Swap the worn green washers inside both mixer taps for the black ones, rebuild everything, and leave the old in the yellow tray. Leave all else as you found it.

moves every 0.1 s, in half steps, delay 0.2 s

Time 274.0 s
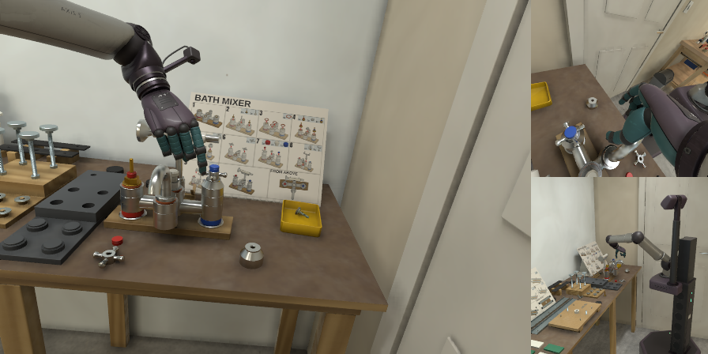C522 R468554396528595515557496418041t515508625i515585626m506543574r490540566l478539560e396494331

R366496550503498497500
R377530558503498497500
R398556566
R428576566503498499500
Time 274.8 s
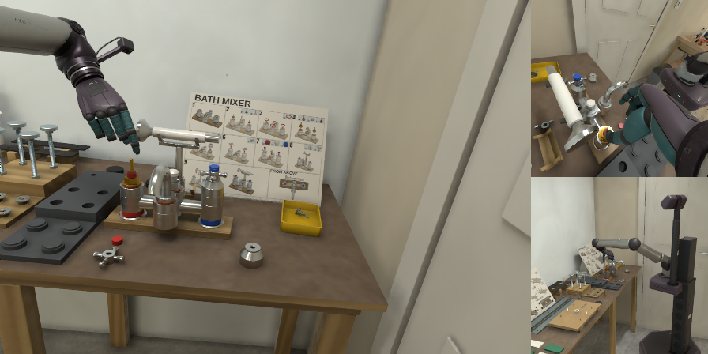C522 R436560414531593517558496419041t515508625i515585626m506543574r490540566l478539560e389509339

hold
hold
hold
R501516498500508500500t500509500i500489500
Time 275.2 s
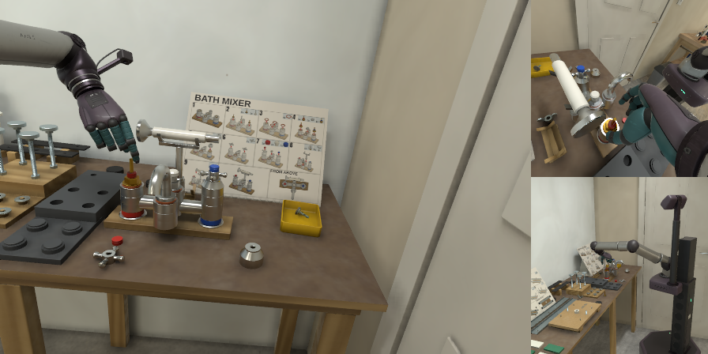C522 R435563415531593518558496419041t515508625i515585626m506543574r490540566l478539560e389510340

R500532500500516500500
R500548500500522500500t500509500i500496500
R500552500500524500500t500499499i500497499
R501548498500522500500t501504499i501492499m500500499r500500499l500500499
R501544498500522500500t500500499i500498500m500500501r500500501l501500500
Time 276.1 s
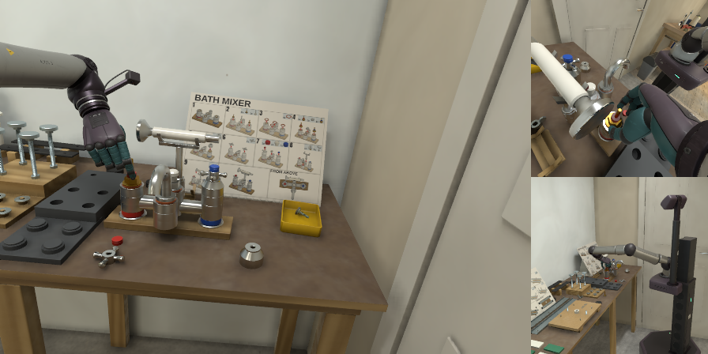C522 R435575416534593511542496409021t515521624i515570625m506543573r490540566l479539559e393519347

R501506498
hold
hold
hold
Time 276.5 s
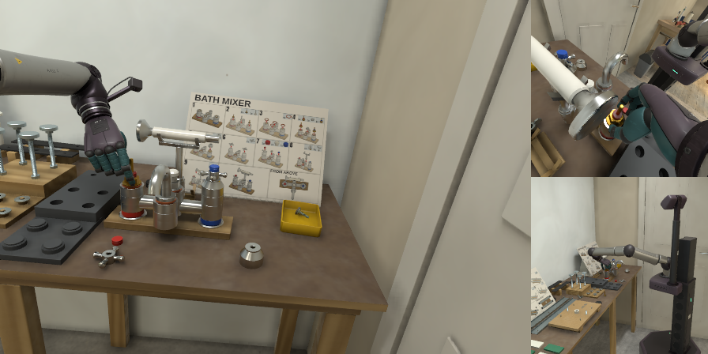C522 R435577416535593510539496408023t515520624i515573625m506543574r490540566l479539560e393520348

hold
Rt500504500i500496500
hold
Rt500504500
Rt500503500i500497500
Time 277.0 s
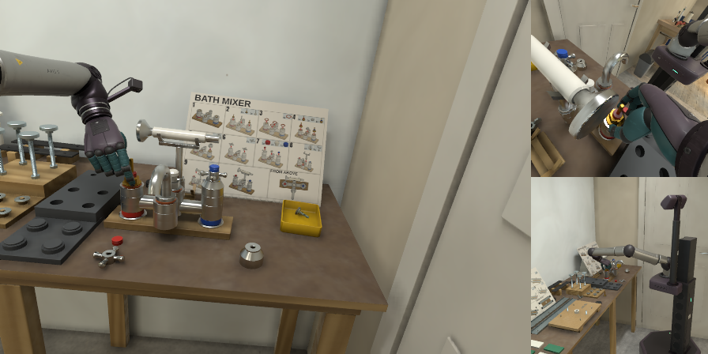C522 R435578416535593510539496408019t515523624i515571625m506543574r490540567l479539560e393520348

Rt500503500i500497500
Rt500503500i500497500
Rt500503500i500497500
Rt500498500i500497500
Ri500499500
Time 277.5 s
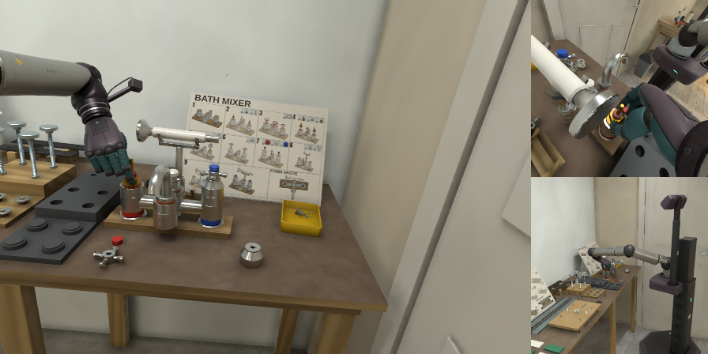C522 R435578416535593510539496408014t515525624i516566625m506543574r490540567l479539560e393520348

Rt500508498i500494498m500500499r500500499l500500499
Rt501517496i502486496m500500497r500500497l500500497
Rt502522494i503481494l501500497
R501498496502490501500t502520494i503481494m500500497r500500497
R502498494502468501500m500500497r500500497l501501497
R503498491502440501500m500500497r500500497
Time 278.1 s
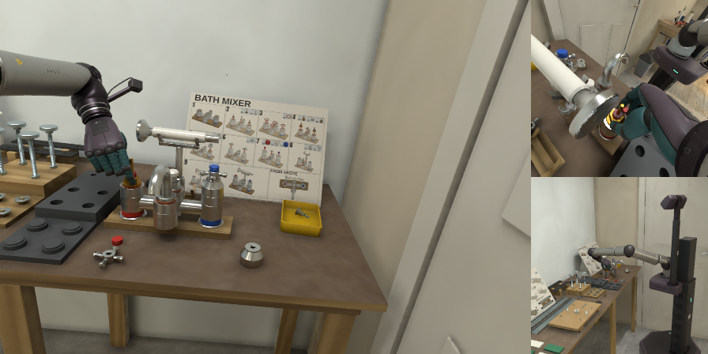C522 R435578416535593510539496408011t515528624i516565625m507543571r490540563l479539557e393520348

R504498489500412500500m500500497r500500497l500500498
R506498489500394500500m500500497r500500497l500500498
R508498490498384499500
R510498491501380498500m500500497r500501497l500501498
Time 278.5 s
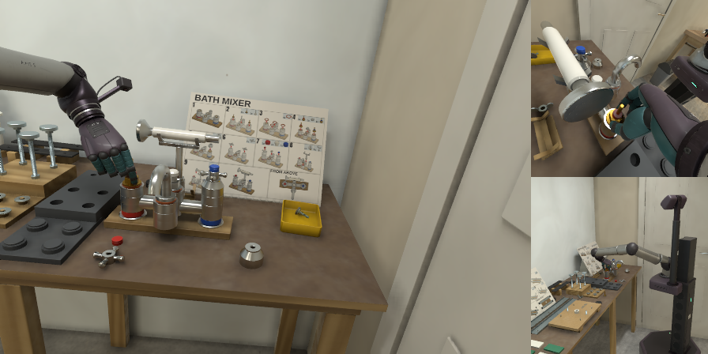C522 R435578415527593523571497430011t516528624i516564625m507543567r490540560l479540554e384511336

R511498493501378498500
R513498494501378498500
R512498496500378500500t501520494m500501498r499501499l500501499
R511498498500378500500
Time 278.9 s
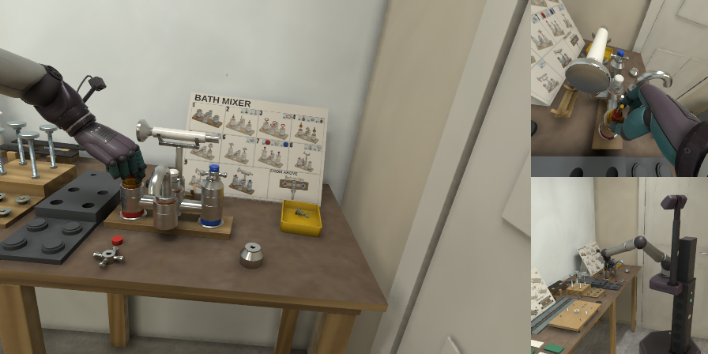C522 R436578415508593535599497487011t516527624i516564625m507543565r490541557l479540552e382496320

R511500500500380500500
R509500499502392501500t500521493m500501499r500502499
R508498501503412499500
R506498500503432499500
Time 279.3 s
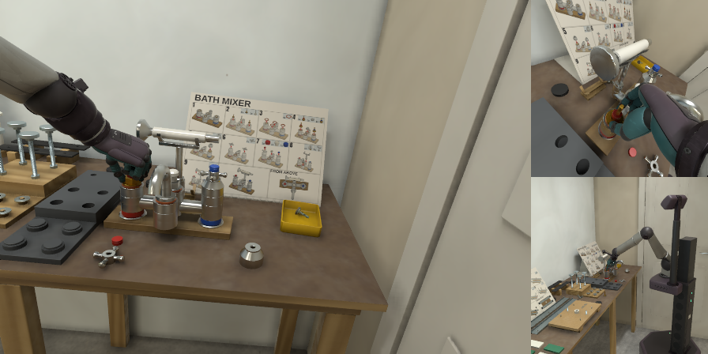C522 R436578415485594532587497549012t517527624i516563625m507545563r490542556l478541551e399480314

R504498499502444501500
R504498499502450501500
R506498502500452500500
R506498502500454500500e630490504
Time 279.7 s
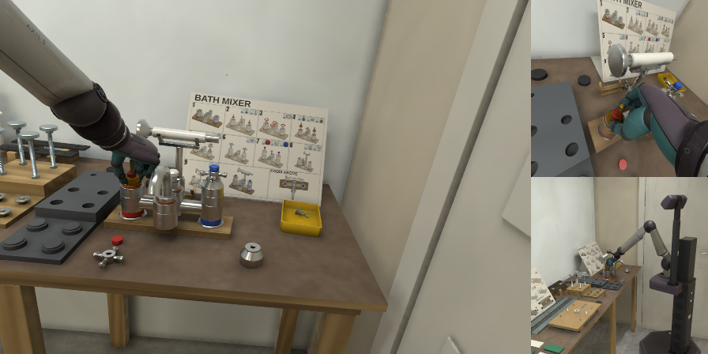C522 R436578415475593526566496575012t517528624i516564625m507545562r490543556l478541551e420473314

R506498502500456500500
R506498502501458503500
R504496501501470503500
R504496499501482503500
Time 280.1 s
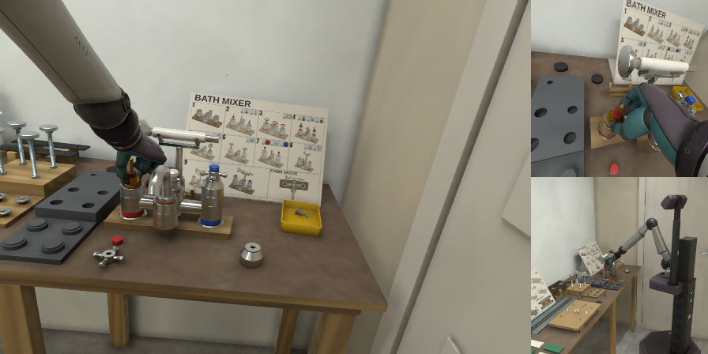C522 R437578416471594519545496589012t517528624i516564625m507545562r490543556l478541551e439472315

hold
hold
Rt498520494
hold
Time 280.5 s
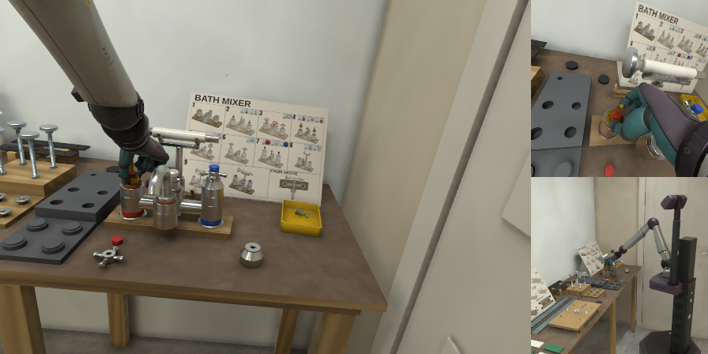C522 R437578416468593517538496592012t517528624i516564625m507545562r490543556l478541551e447473314

R503498499t499516495i502485495
R503498499500504500500t500506499i501494499
R503498497500508500500t501499500i500501500
R503498497500510500500t500497500i500503500
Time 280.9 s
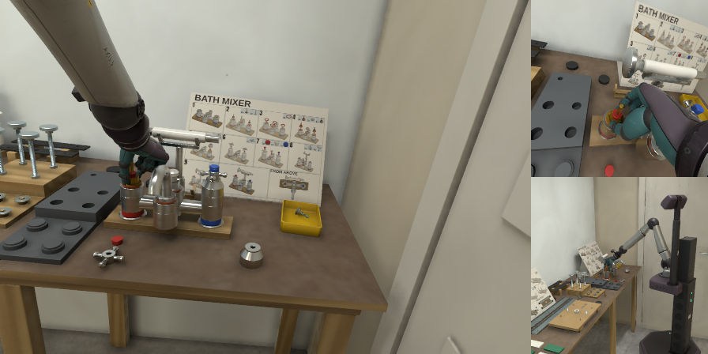C522 R437577416468593517539496592012t516527624i516564625m507545562r490543556l478541551e447473314

R501498496500510500500t500496500i500505500
R501498496500514500500t499493500i499509500m500499505r500499502l500499503
R499498496500518500500t499495500i499507500m500499506r500498506
R498498495500528500500t499497500m500500506r500499504l501497504
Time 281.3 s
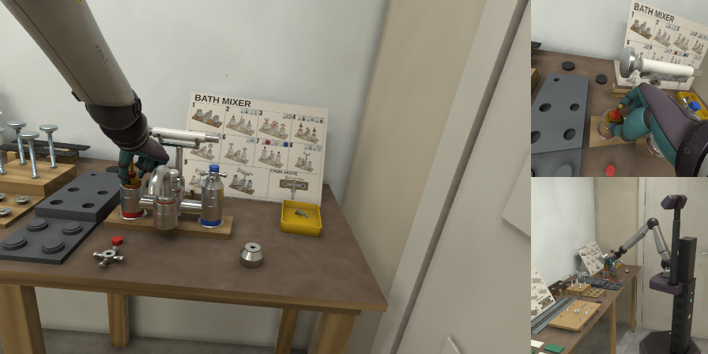C522 R437577416469593519544496590020t516522624i516570625m507545563r490543556l478541552e442472314

R498498495500534500500m500500506r500497504l501499505
R498496495500540500500m500500505r500498504
R498496495500546500500m500499504e370516496
R498494495500552500500l500500502
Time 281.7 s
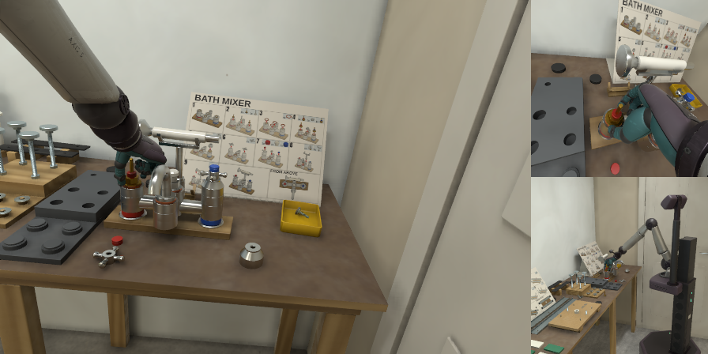C522 R437578415472593523558497582025t516519624i515574625m507544572r490539563l479539558e427472314

R498492495501560498500r500501501e360536493
R497492497501564498500r500501501e362544494
R497490497501576496500r500501501e359560497
R495490496501594498500
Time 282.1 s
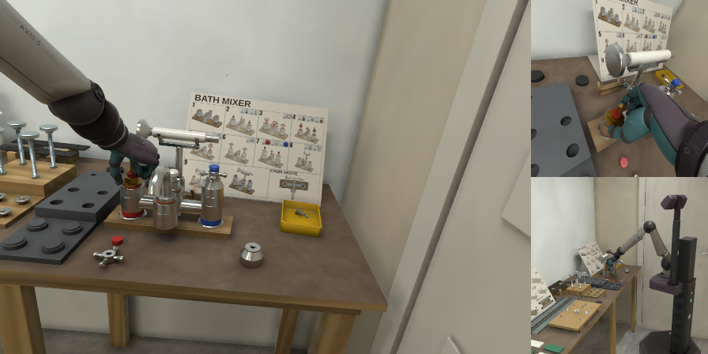C522 R436577415480593530579498561025t516519624i515574625m507543574r490540565l479539559e407477314

R493492495501612498500r500500501
R489492496501624498500
R486494497501630498500
R486496497501632498500
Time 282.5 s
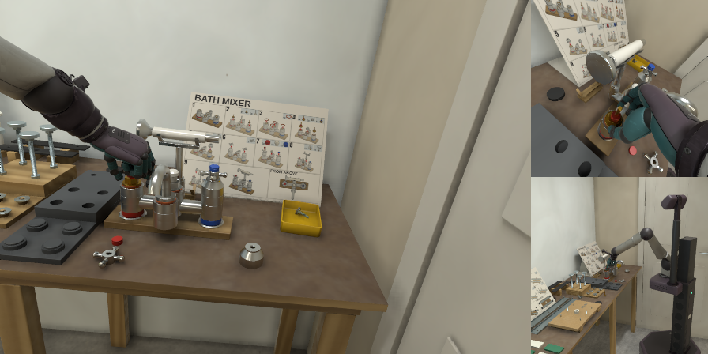C522 R437576415499593536599497512025t516519624i515574625m507543574r490540566l479539560e386489316

R487498500500632500500
R489498500498632499500
R492498504497626501500
R495500502497616503500
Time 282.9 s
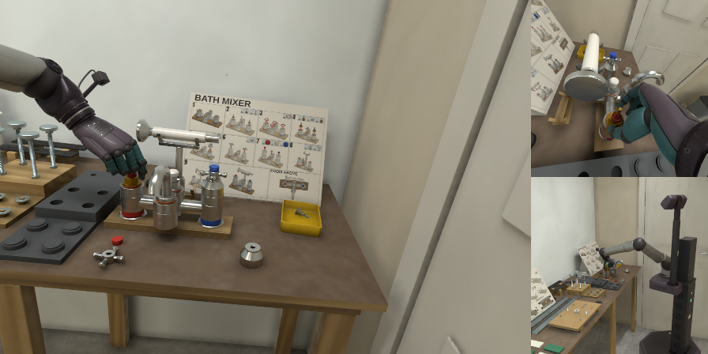C522 R435575415523593529583497444025t516519624i515574625m507543574r490540566l479539560e380507330

R497500501497592503500
R501502498497558503500
hold
hold
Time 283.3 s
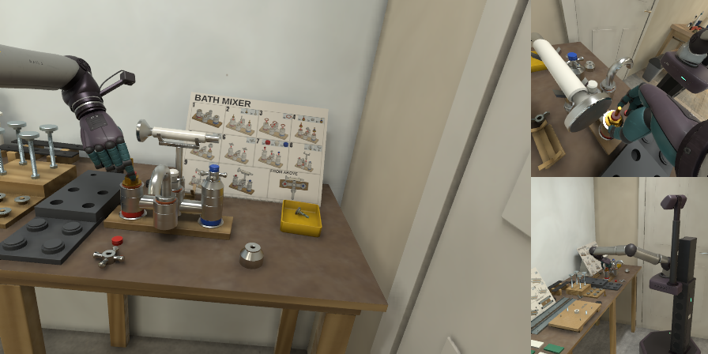C522 R434574416535593513543496410025t516519624i515574625m507543574r490540566l479539560e391519346

R503500497
hold
hold
Rt500505500i500496500
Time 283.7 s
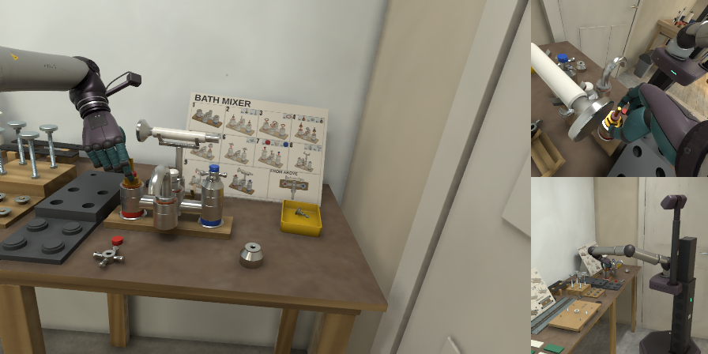C522 R435575415535593510538496408025t516519624i515574625m507543574r490540566l479539560e392520348

hold
Rt500505500i500496500
Rt499504500i500496500
Rt499504500i500496500
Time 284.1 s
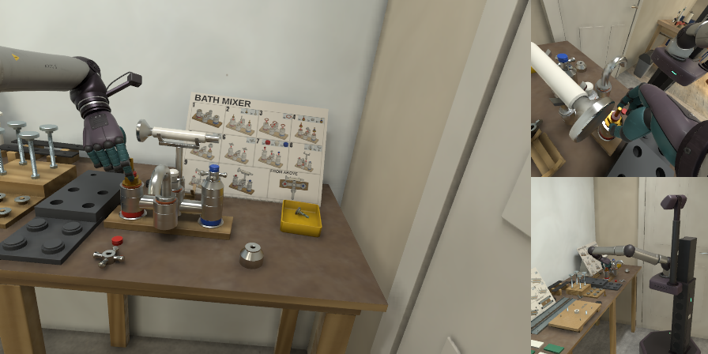C522 R435575415535593510539496408018t516524624i515571625m507543574r490540566l479539560e393520348

Rt500504500i500496500
Rt500504500i500496500
Rt500504500i500496500
Rt500499500i500496500
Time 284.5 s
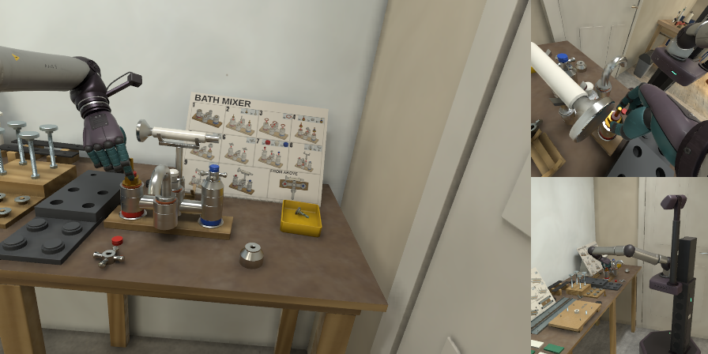C522 R435575415535593510539496408011t515528624i515566625m507543574r490540566l479539560e393520348

Rt500499500i500496500
Ri500496500
Ri500495500
Rt500503499i500498499
Rt500508498i501493498m500500499r500500499l500500499
